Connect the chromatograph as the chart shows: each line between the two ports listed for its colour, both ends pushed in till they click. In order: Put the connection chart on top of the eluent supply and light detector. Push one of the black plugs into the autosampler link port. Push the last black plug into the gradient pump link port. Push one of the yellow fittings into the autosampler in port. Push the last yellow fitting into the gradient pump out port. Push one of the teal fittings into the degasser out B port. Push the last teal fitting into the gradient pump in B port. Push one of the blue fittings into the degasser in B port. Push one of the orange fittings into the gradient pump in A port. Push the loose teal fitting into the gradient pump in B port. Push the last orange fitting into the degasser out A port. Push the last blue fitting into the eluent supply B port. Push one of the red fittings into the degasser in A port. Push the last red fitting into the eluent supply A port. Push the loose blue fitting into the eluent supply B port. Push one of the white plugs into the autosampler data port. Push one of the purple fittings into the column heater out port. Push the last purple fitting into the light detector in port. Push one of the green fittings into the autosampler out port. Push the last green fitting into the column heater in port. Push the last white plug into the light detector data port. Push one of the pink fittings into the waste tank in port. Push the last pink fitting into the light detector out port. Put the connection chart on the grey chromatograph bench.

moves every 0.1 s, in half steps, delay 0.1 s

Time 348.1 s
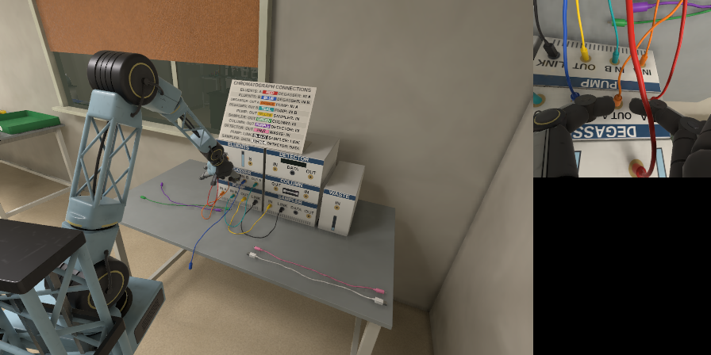C527 R457649540513579560404495528018t500478658i530624657m500520660r470625657e417521415

R509508513e502508517
R514518525e509514529
R511524525
R509520513
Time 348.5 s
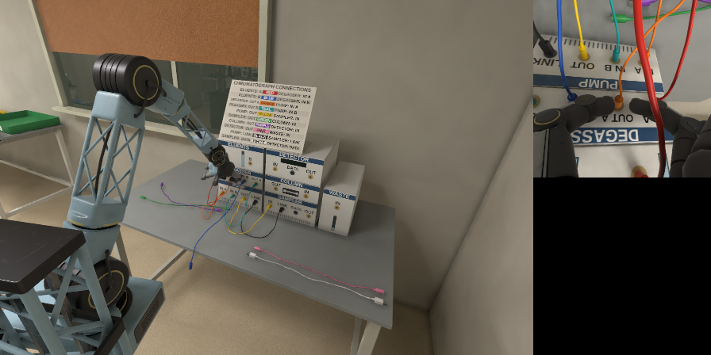C527 R459652544513579560404495528018t500478658i530624657m500520660r470625657e419524419

R503510503
hold
hold
R500500500
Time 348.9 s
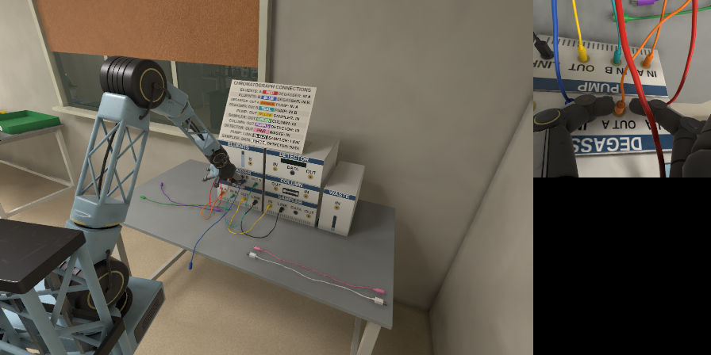C527 R459654545513578561404495528018t500478658i530624657m500520660r470625657e420524420

hold
hold
Rt500504500m500496500
Rt500505500m500495500
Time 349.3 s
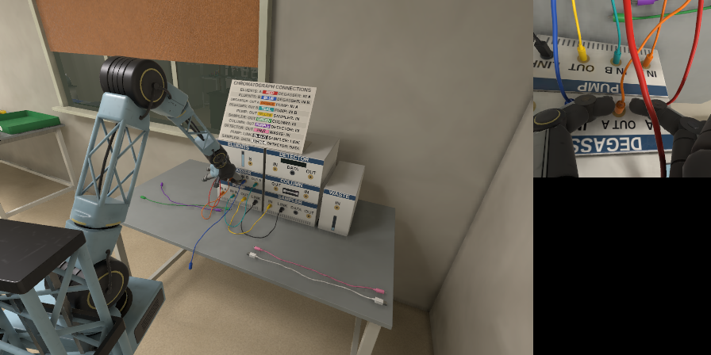C527 R459654545513578561404495528017t500479658i530624657m500519660r470625657e420525420

Rm500495500
Rt500504500m500495500
Rt500504500m500495500
Rt500504500m500495500
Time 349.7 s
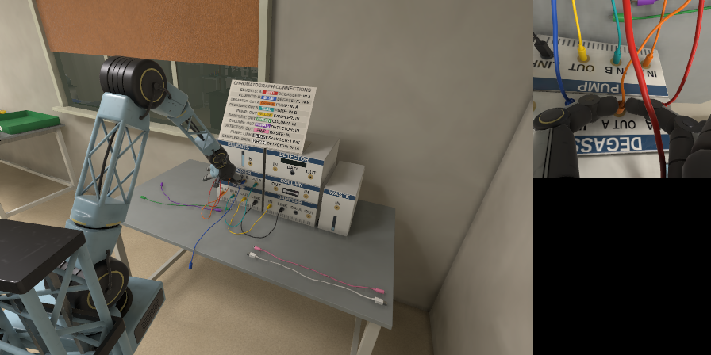C527 R459654545513578561404495528006t500484658i530624657m500513661r470625657e420524420

Rt500500499m500498499
Rt500507495i500497503m500487492r500497503
Rt500513492i500495505m500478486r500493506
Rt500517489i500493506m500473481r500493506
R501500502i500492506r500492506
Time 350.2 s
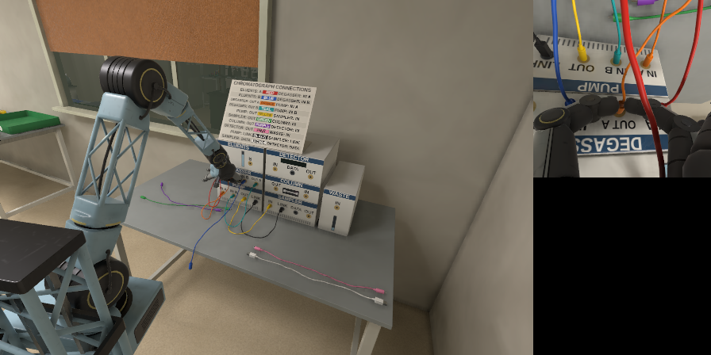C527 R459654545513578561404495528005t500484659i530621660m500512661r470620661e420524420

R502500506i500492506r500492506
R502500509t500518489i500492506r500492506
R504500510i500492505r500492505
R503498513t500518488i500492505r500492505
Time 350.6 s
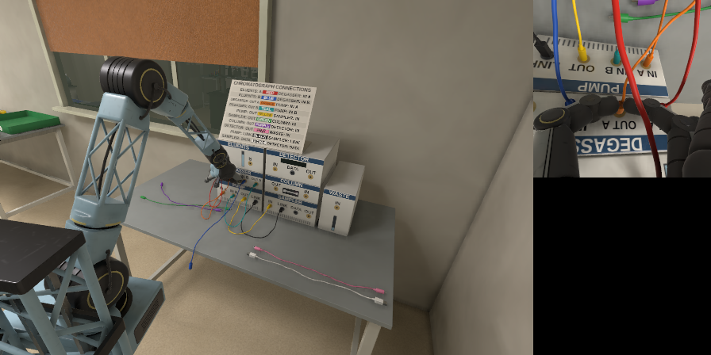C527 R459654545513579560404495528005t500484659i530611667m500512660r470611668e420525421

R505498514i500492505r500493504
R505498514i500492505m500473482r500493504
R503498513i500492504r500494503
hold
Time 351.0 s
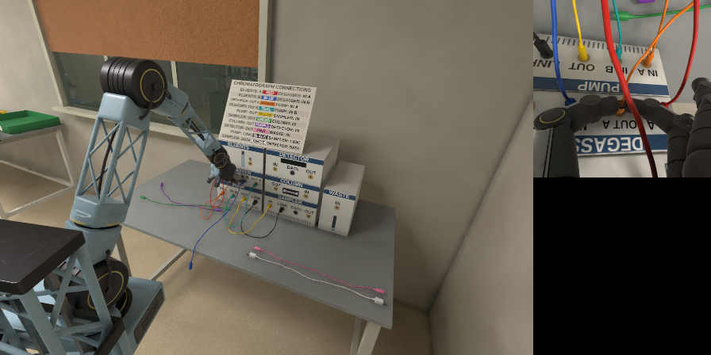C527 R460654545513579560404495528004t500484658i530602673m500512661r470602673e420525421

R502498511500500500500t500517489i500496502r500496502
Ri500497501r500496502
hold
R503500513
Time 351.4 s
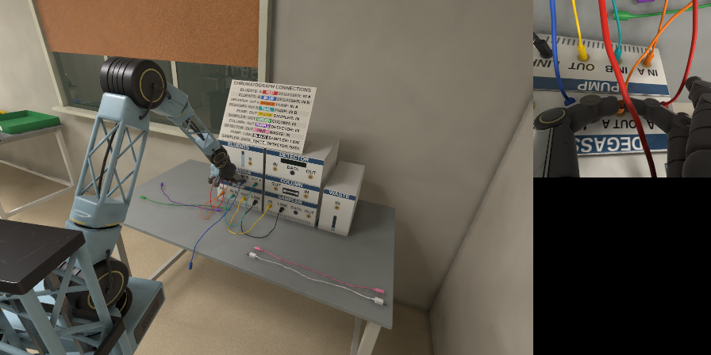C527 R460654546514579560404495529005t500484658i530596676m500512661r470597676e420525421

hold
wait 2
R502500509t500516490i500501500m500474482r500500499
R501500504t500509494i500511494m500484489r500510494
Rt500499498i500520489m500499496r500523486
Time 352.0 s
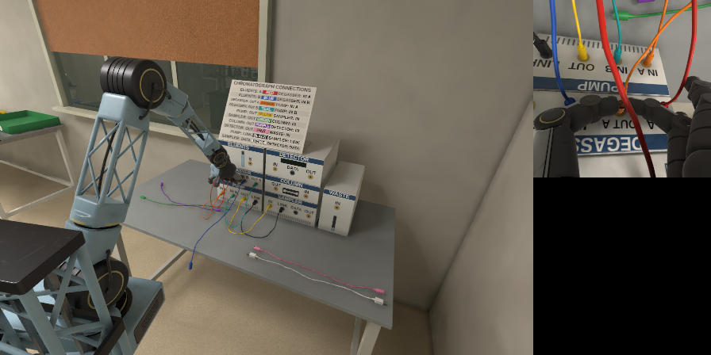C527 R460654545514578561404495529005t500484658i530596676m500512661r470596676e420525421

R501500504t500494500i500518489m500507499r500521487
Rt500493501i500516489m500508500r500518487
R500496500t500494501i500513490m500509501r500515487
R496492495t500498500m500503500r500512489
